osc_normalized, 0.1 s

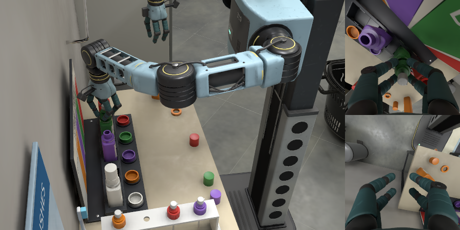R 336 -294 999, 0 0 -100, -32 95 0, 28, tips 19 -22 131, 19 22 131, -19 22 131, -19 -22 131. L 540 55 939, 0 0 -100, 71 -71 0, 15, tips 19 15 129, 19 -15 130, -19 -13 130, -19 14 130. Base. Camera 460 1059 1789, -10 -75 -66, -99 13 0

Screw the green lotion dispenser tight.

[0.000, 0.000, 0.000, 0.000, 0.000, 0.000, 0.51, 0.000, 0.000, 0.000, 0.000, 0.000, 0.000, 0.000, 0.000, 0.000, 0.000, 0.000, 0.000, 0.000, 0.000, 0.000, -0.003, -0.002, 0.327, 0.44, 0.000, 0.010, 0.000, 0.000, -0.013, 0.000, 0.000, 0.000, 0.000, 0.000, 0.013, -0.001, 0.000, 0.000, 0.000]
